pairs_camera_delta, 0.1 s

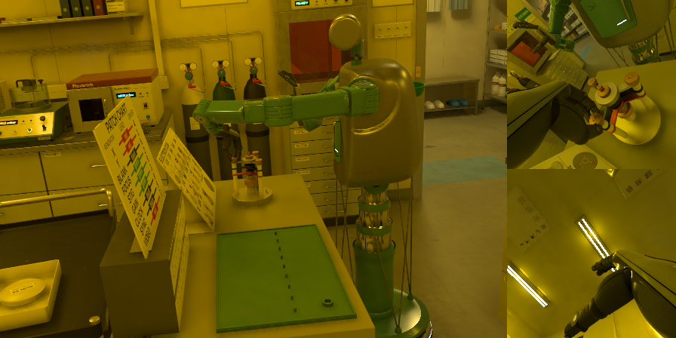R 100 -354 2185, -95 -31 1, 29 -90 -34, 96, tips 15 -12 123, 21 106 124, 4 106 125. L -76 -38 1852, 8 95 31, -56 30 -77, 14, tips 14 -34 123, 24 -64 125, 6 -61 124. Base. Camera 702, -8 -95 -31

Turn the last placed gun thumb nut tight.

R: position x=+0 y=+0 z=+0 thumb thumb_x=+0 thumb_y=+0 thumb_z=+0 index index_x=+0 index_y=+0 index_z=+0 middle middle_x=+0 middle_y=+0 middle_z=+0 | L: position x=+1 y=-1 z=+1 rotation rx=-0.1 ry=-0.9 rz=-0.3 grip=-13 thumb thumb_x=-3 thumb_y=-20 thumb_z=-8 index index_x=-2 index_y=+12 index_z=-4 middle middle_x=+0 middle_y=+7 middle_z=-3 | base forward=+0 left=+0 turn_left=+0.0
